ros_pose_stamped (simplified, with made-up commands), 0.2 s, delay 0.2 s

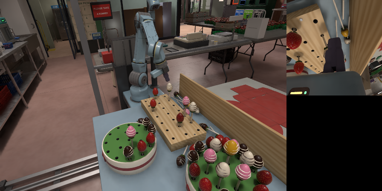R 372 90 159, 11 32 -94, -2 95 32, 0. Base. Camera 1153 -314 556, -83 26 -50, 34 94 -7
pose: {position: {x: 0.3723, y: 0.0901, z: 0.1589}, orientation: {x: -0.003, y: 0.985, z: 0.161, w: 0.054}}
gripper: {position: 0.0000}
base: {forward: 0.0000, left: 0.0000, turn_left: 0.000}

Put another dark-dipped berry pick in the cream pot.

pose: {position: {x: 0.3384, y: 0.1505, z: 0.0957}, orientation: {x: 0.050, y: 0.990, z: 0.129, w: 0.010}}
base: {forward: 0.0000, left: -0.0001, turn_left: 0.000}
